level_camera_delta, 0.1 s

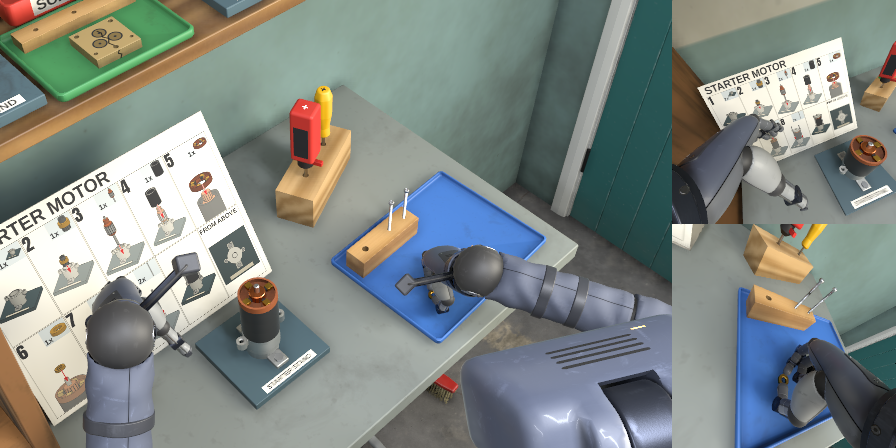R 173 1146 846, 0 100 0, -23 0 97, 5, tips 17 31 106, 18 60 107, 7 43 72, -10 40 64, -21 39 58. L -228 937 649, 28 92 27, 69 0 -73, 96, tips 15 12 123, 21 -106 124, 4 -106 125, -13 -107 122, -28 -104 102. Base. Camera 1145, 1 75 66, 100 -1 0

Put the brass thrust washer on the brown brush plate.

R500501500500500500495t501503500i501496500m500500497r500500497l501500498 L500500500
